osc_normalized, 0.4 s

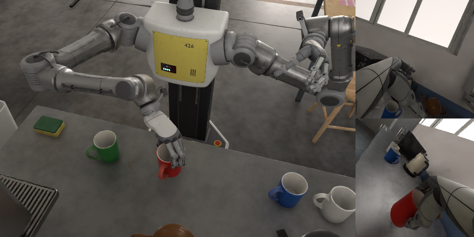R 541 90 117, 28 11 -95, 50 83 25, 75, tips 11 7 134, 25 100 137, 7 97 136, -11 97 131. L 350 391 354, 73 -58 -37, -68 -64 -35, 104, tips 9 10 133, 25 -112 135, 7 -113 135, -11 -113 131. Camera 1032 257 893, -63 -18 -76, -28 96 0

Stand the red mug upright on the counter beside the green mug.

[-0.063, -0.504, -0.005, -0.022, -0.012, -0.430, -0.16, 0.000, 0.000, 0.000, 0.000, 0.000, 0.000, 0.000, 0.000, 0.000, 0.000, 0.000, 0.000, 0.000, 0.000, 0.000, 0.000, 0.000, 0.000, -1.00, 0.000, 0.000, 0.000, 0.000, 0.000, 0.000, 0.000, 0.000, 0.000, 0.000, 0.000, 0.000]
